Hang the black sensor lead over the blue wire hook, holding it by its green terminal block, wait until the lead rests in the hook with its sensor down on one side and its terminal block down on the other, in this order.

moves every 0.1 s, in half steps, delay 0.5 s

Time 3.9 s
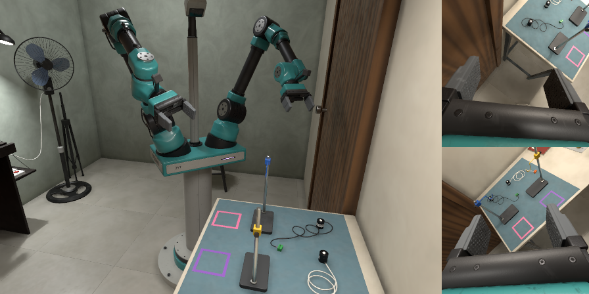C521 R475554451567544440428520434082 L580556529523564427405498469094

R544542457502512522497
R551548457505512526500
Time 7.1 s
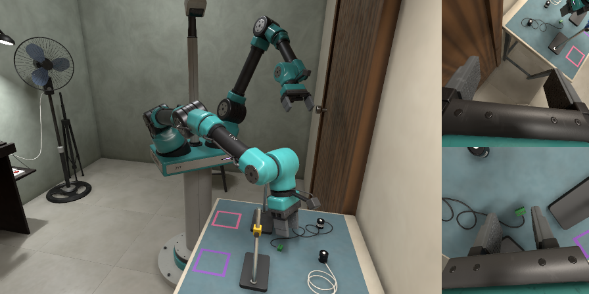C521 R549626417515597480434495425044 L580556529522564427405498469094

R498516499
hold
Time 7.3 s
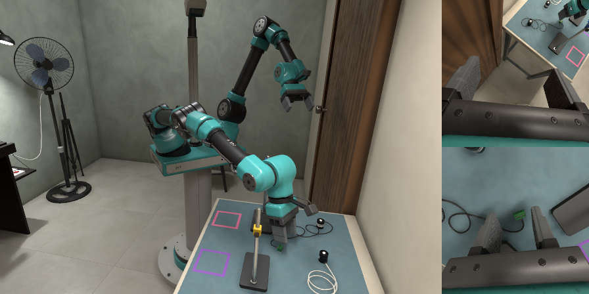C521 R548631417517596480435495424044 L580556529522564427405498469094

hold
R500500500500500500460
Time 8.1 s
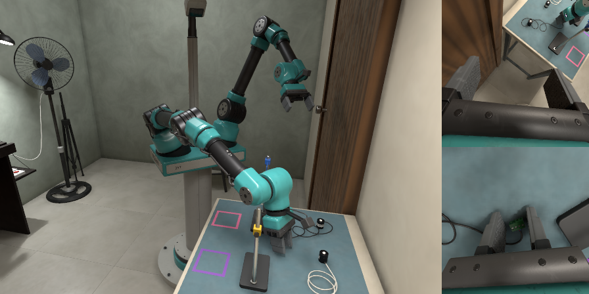C521 R547638417517597480436495423024 L580556529522564427405498469094

hold
R502480501499508497500
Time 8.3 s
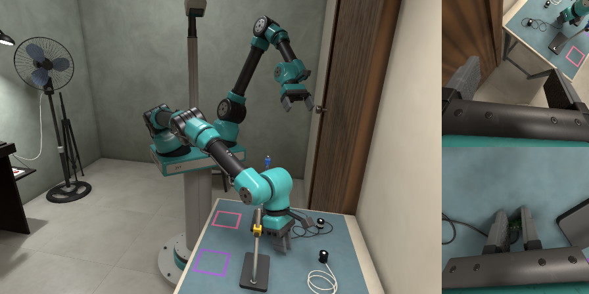C521 R547638417517597480436495423019 L580556529522564427405498469094

R504456506500516496500
R506432511501522492500
R508424514502528490500
R505416515502534490500
R505420515504536489500
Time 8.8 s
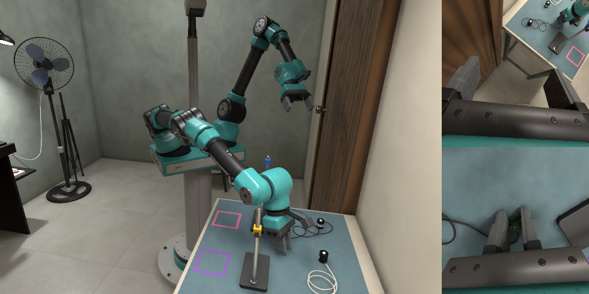C521 R547638417517596480436495424019 L580556529522564427405498469094

R504424517502534488500
R502430516502534488500
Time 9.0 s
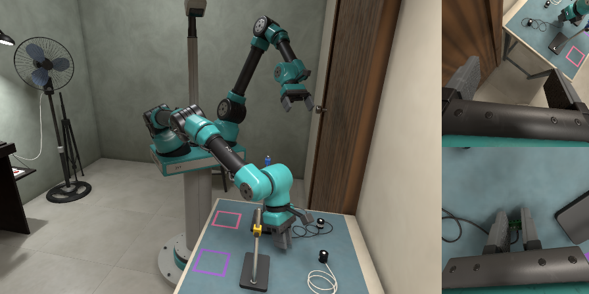C521 R548632418518596478430497428019 L580556529522564427405498469094

R502432516502534488500
R502434518505534487500
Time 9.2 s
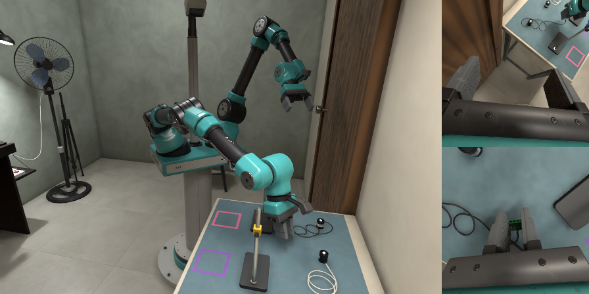C521 R548623419519595477422500437019 L580556529522564427405498469094

R498436521505532487500
R494436521503534486500
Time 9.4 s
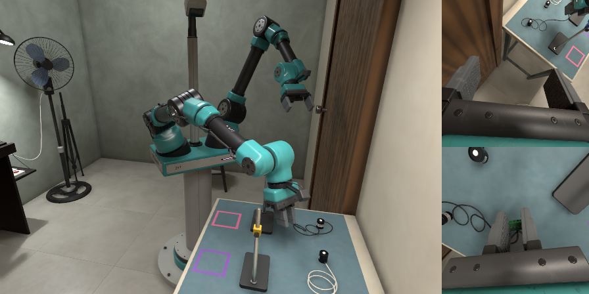C521 R549615421520595475415504448019 L580556529522564427405498469094

R491440522503534486500
R491442522503534486500
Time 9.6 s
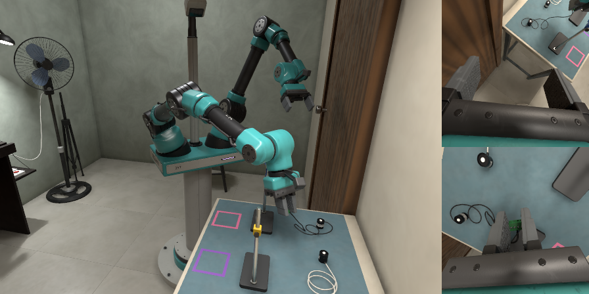C521 R549607423521594473409509460019 L580556529522564427405498469094

R489444524505532487500
R489452524504528489500
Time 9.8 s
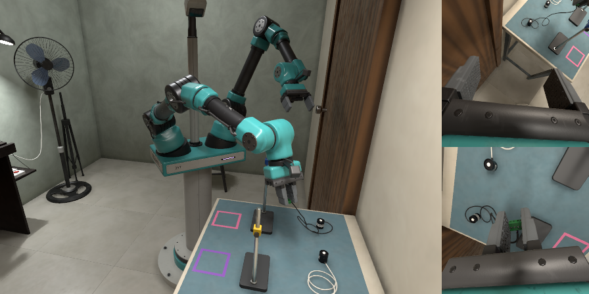C521 R549600425522594472405514472019 L580556529522564427405498469094

R489464517504520491500
R494476510502512494500
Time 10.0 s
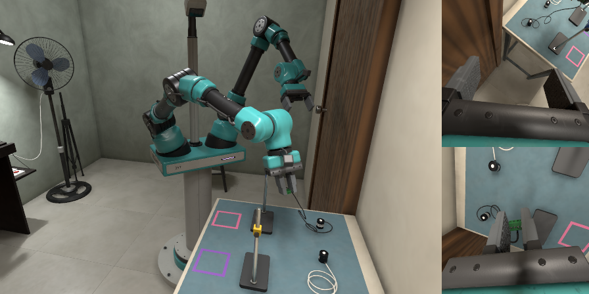C521 R549593427523593470403519484019 L580556529522564427405498469094

R497490503501506498500
hold
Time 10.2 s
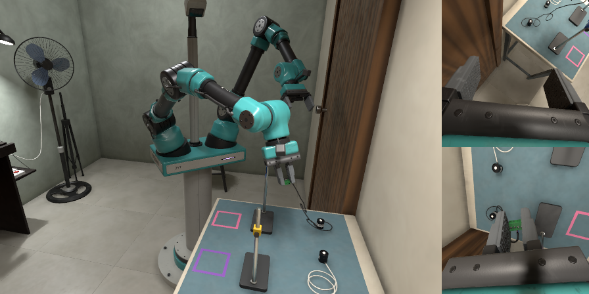C521 R548587430524592468403524497019 L580556529522564427405498469094

hold
R500500500
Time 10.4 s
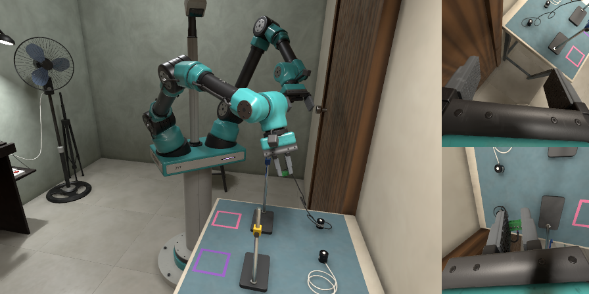C521 R547582432524591467404528507019 L580556529522564427405498469094

R497500501
R480500507
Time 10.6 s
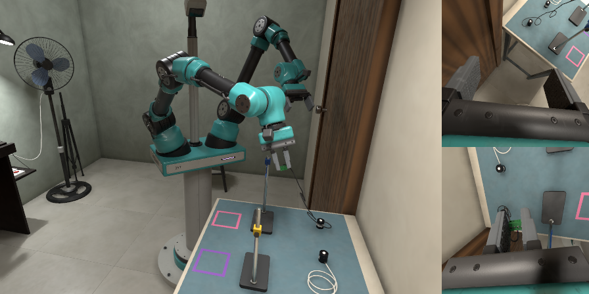C521 R546580433525591467405530510019 L580556529522564427405498469094

R458502514
R441504520501502498500
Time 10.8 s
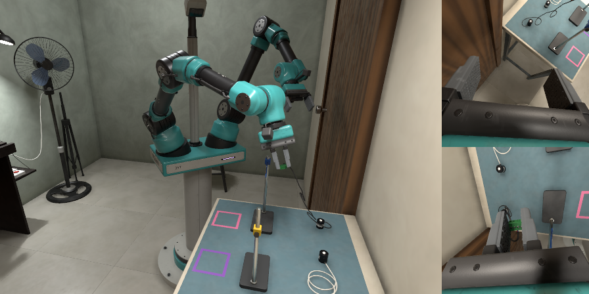C521 R546580433525591467405530511019 L580556529522564427405498469094

R434506526
R433508530500502500500
R435514535501502503500
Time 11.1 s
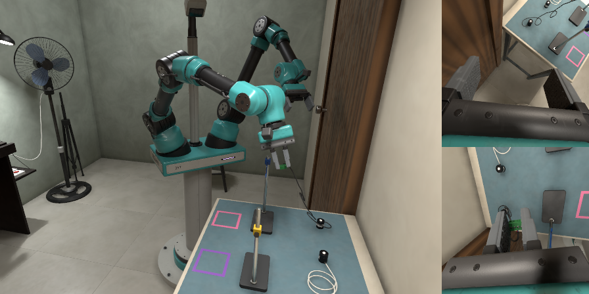C521 R544580434524591467405529511019 L580556529522564427405498469094

R441520537501502503500
R448530540501504503500
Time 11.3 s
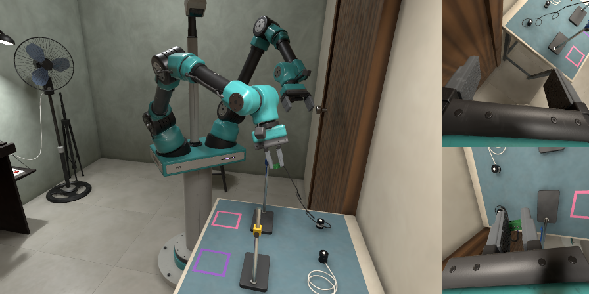C521 R538580436525591466405530511019 L580556529522564427405498469094

R457544539502506501500
R467556536502508501500
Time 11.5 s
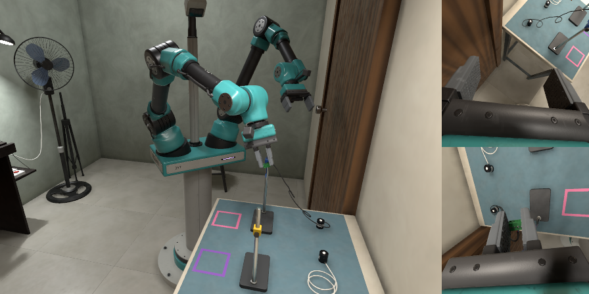C521 R531581439525591466405530512019 L580556529522564427405498469094

R475564531501508503500
R478572528501510503500
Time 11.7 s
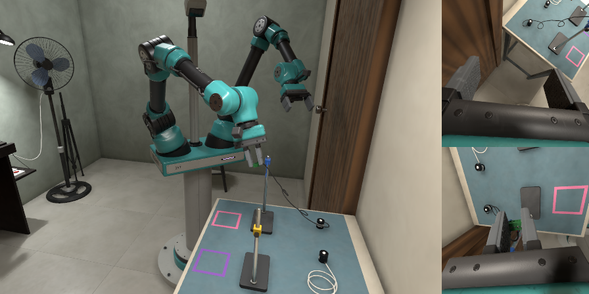C521 R524583443524591466405530513019 L580556529522564427405498469094

R476578518501512503500
R470582512503512503500
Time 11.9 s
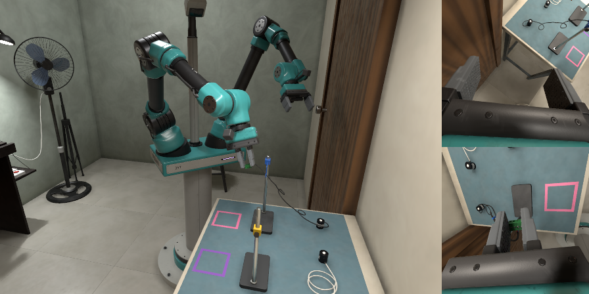C521 R520588447523591466406529515019 L580556529522564427405498469094

R468584505502512505500
R468586500500514504500
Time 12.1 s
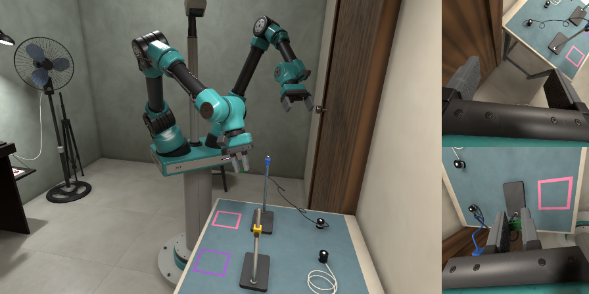C521 R517594451521591466406529518019 L580556529522564427405498469094

R469584497499512502500
R474578494499508502500
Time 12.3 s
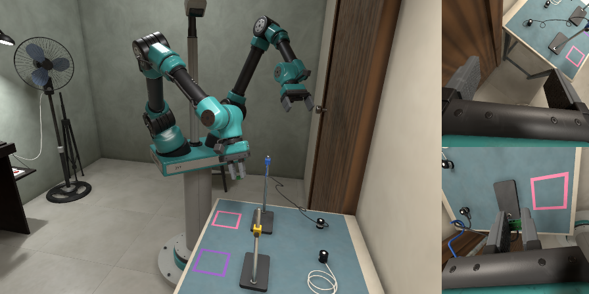C521 R514603453519592465407528522019 L580556529522564427405498469094

R482572495501506503500
R489560496499506502500
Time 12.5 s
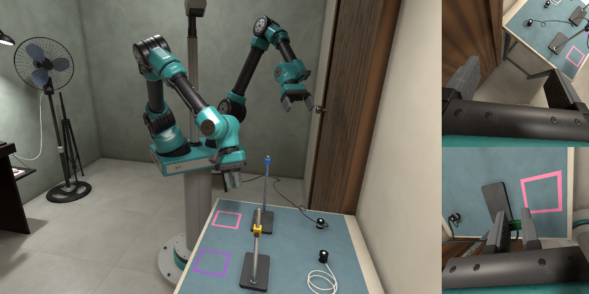C521 R511612454516592465407526527019 L580556529522564427405498469094

R493548497
R496534500
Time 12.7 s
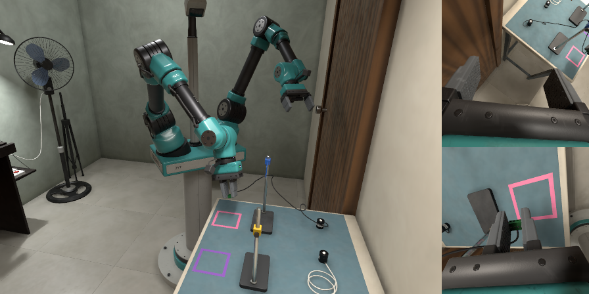C521 R507621454514592464408526531019 L580556529522564427405498469094

R498518499
hold
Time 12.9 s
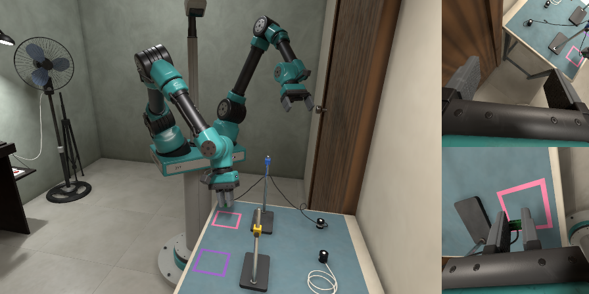C521 R505629453512593464409525533019 L580556529522564427405498469094

hold
hold
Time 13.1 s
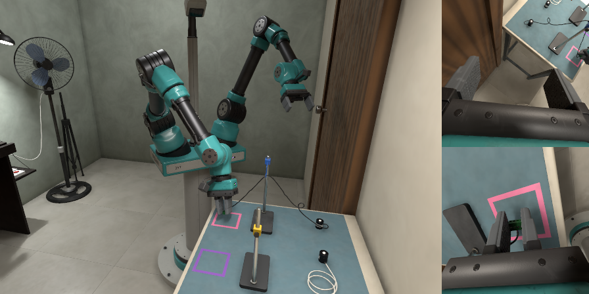C521 R504635453511593464409525535019 L580556529523564427405498469094

hold
hold
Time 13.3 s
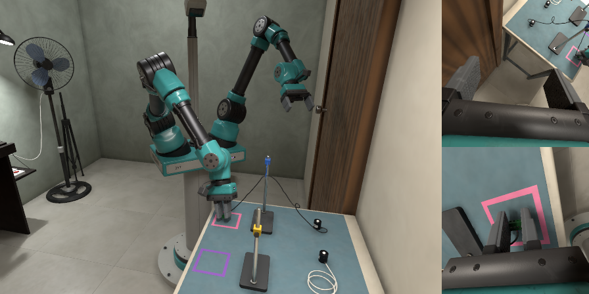C521 R504637453511592464409525535019 L580556529522564427405498469094

R500500500500500500523
hold
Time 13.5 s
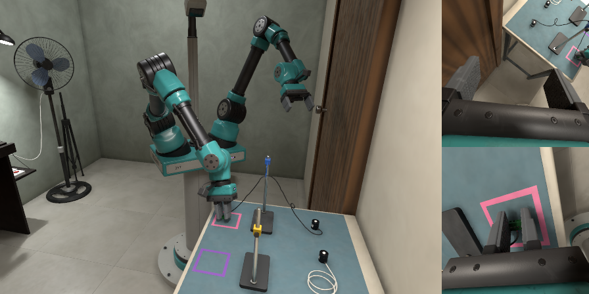C521 R504637453511593464409525535019 L580556529522564427405498469094

R499502502
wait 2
L500500500
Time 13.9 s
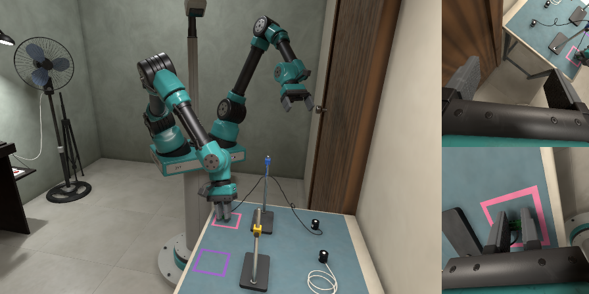C521 R504637453511592464409525535019 L580556529522564427405498469094

R495502502502500501505
R488488504
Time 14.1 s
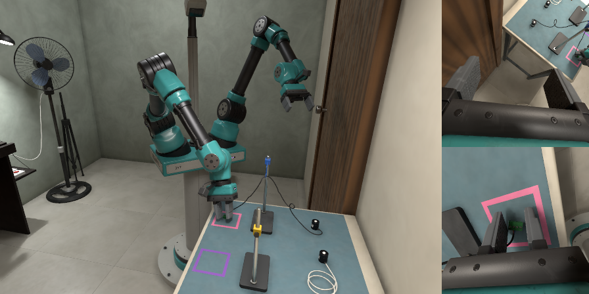C521 R504636453512592464410525535037 L580556529523564427405498469094

R483468506500500500507
R479440509
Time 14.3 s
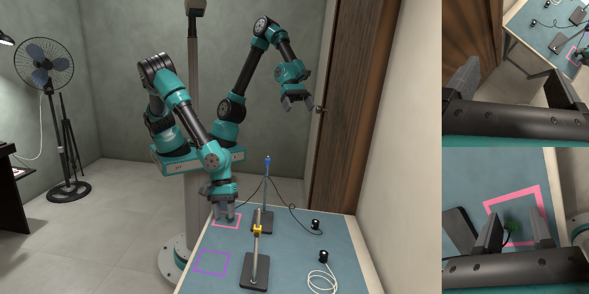C521 R505636453512592464410525535041 L580556529522564427405498469094

R476422512500500500505 L500500500
R477412515
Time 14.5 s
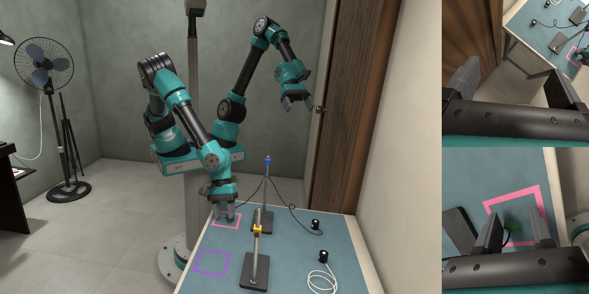C521 R504636453512592464410525535041 L580556529522564427405498469094

R481410516
R488416515
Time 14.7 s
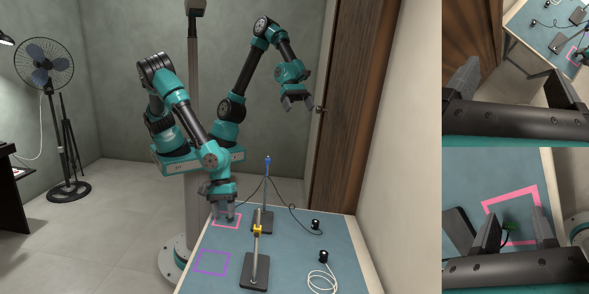C521 R503634453511593464410525535050 L580556529522564427405498469094

R491426513500498500503
R496448509
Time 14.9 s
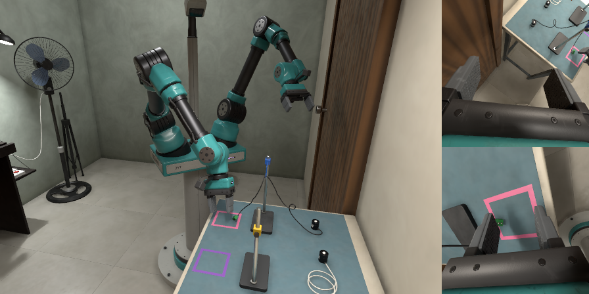C521 R500627454512592464410525535056 L580556529522564427405498469094

R498466506500500500500
R499486502
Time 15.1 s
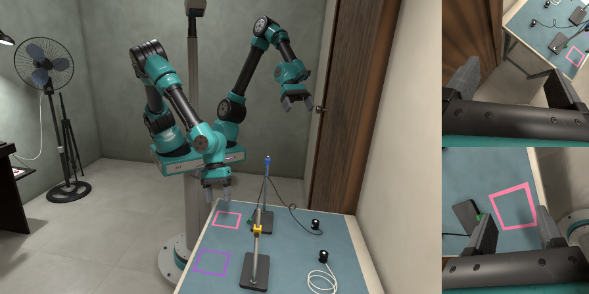C521 R498617456512592464410525535057 L580556529522564427405498469094

hold
hold
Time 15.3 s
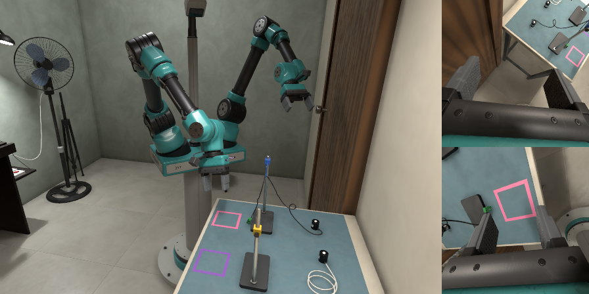C521 R497608458512592464410525535060 L580556529522564427405498469094

hold
hold
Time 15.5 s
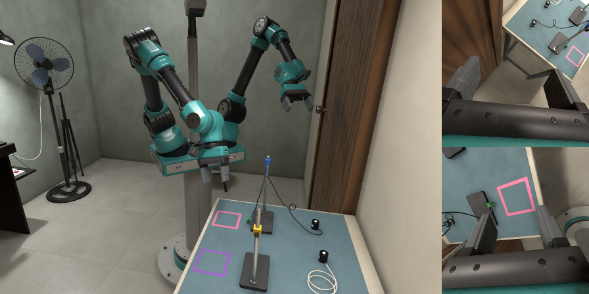C521 R497603458512592464409525534060 L580556529522564427405498469094

hold
hold
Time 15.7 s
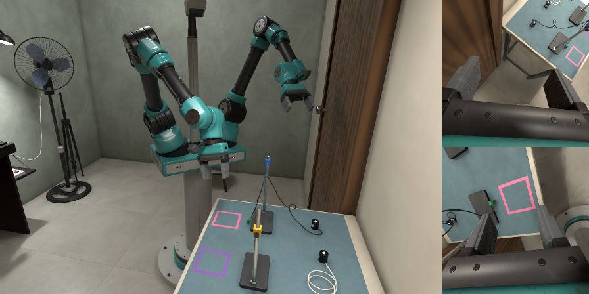C521 R496602459512592464409525534060 L580556529522564427405498469094

hold
hold
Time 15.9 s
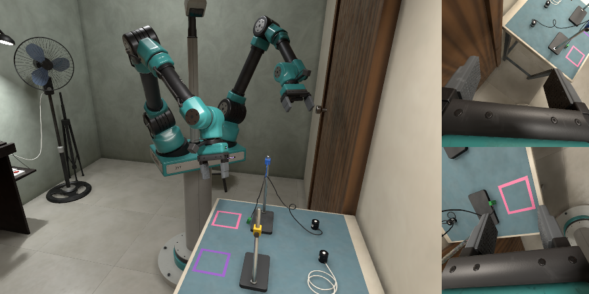C521 R496602459512592464409525534060 L580556529522564427405498469094

hold
hold
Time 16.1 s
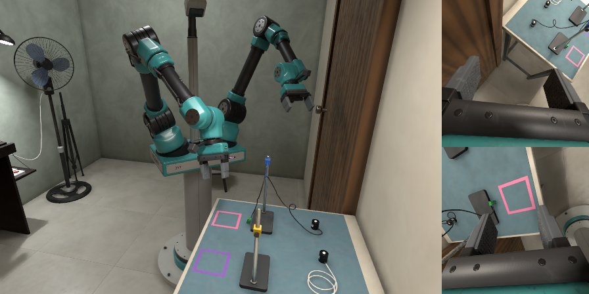C521 R496602459512592464409525534060 L580556529522564427405498469094

hold
hold
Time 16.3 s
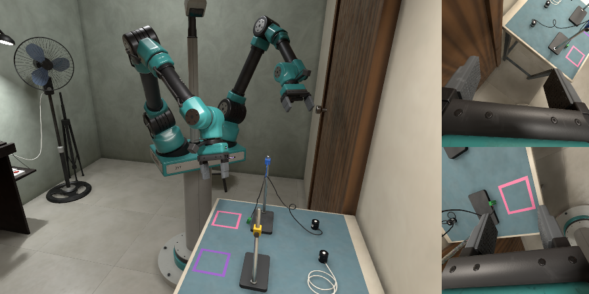C521 R496602459512592464409525534060 L580556529522564427405498469094

hold
hold
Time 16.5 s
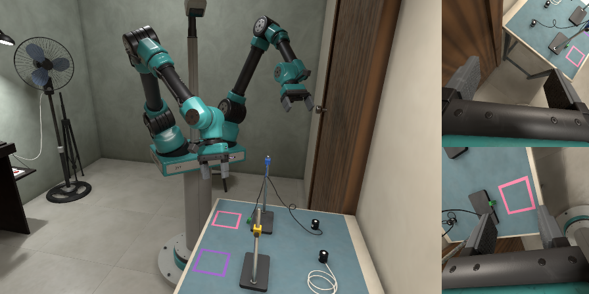C521 R496602459512592464409525534060 L580556529522564427405498469094

hold
hold
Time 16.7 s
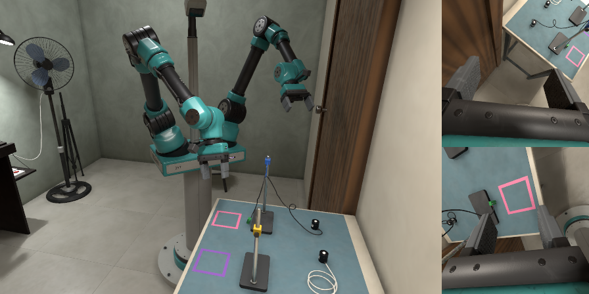C521 R496602459512592464409525534060 L580556529522564427405498469094

hold
hold
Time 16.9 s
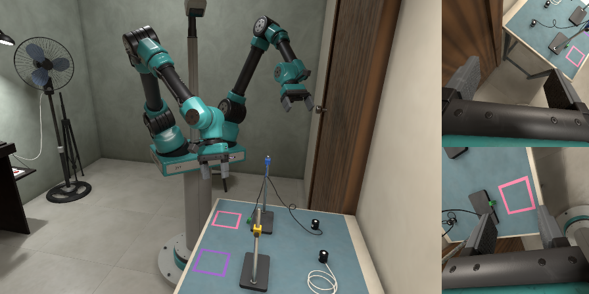C521 R496602459512592464409525534060 L580556529522564427405498469094

hold
hold
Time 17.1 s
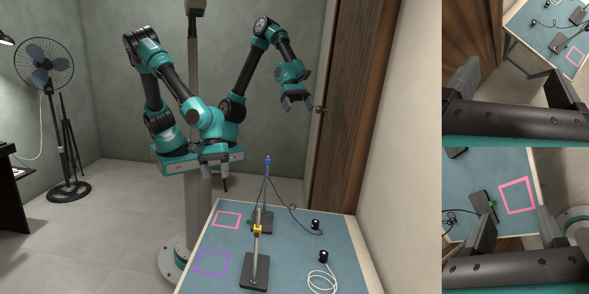C521 R496602459512592464409525534060 L580556529522564427405498469094

hold
hold
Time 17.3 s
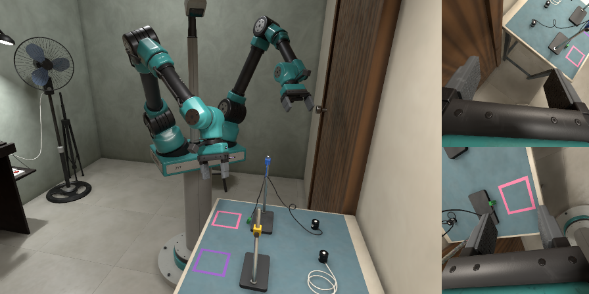C521 R496602459512592464409525534060 L580556529522564427405498469094

hold
hold
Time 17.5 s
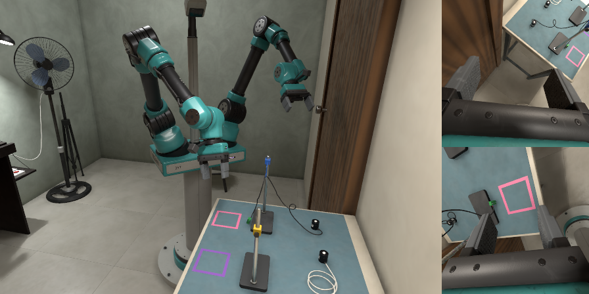C521 R496602459512592464409525534060 L580556529522564427405498469094

hold
hold
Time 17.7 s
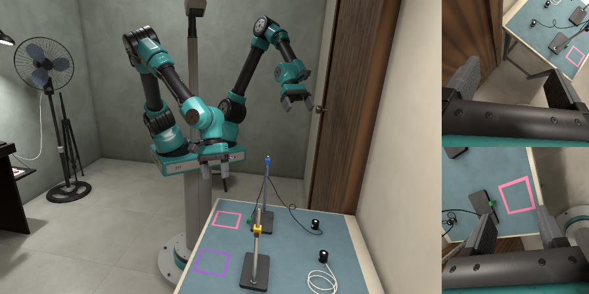C521 R496602459512592464409525534060 L580556529522564427405498469094

hold
hold
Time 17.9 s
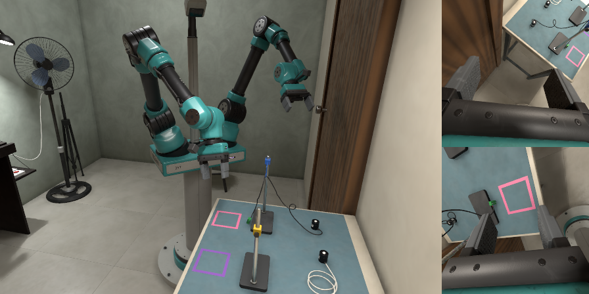C521 R496602459512592464409525534060 L580556529522564427405498469094

hold
hold
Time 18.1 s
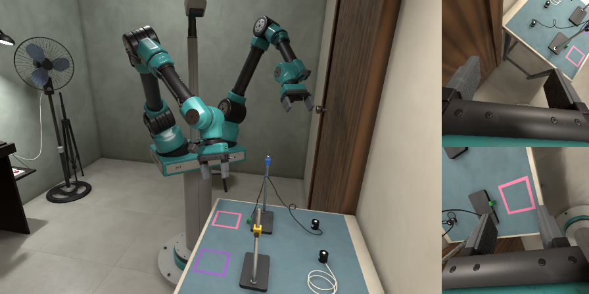C521 R496602459512592464409525534060 L580556529522564427405498469094

hold
hold
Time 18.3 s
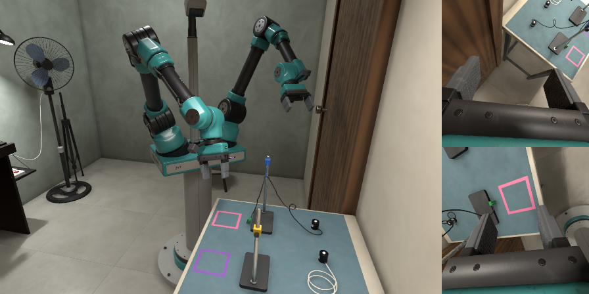C521 R496602459512592464409525534060 L580556529522564427405498469094

hold
hold
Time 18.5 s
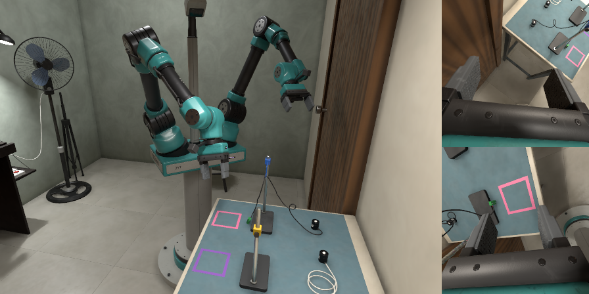C521 R496602459512592464409525534060 L580556529522564427405498469094

done
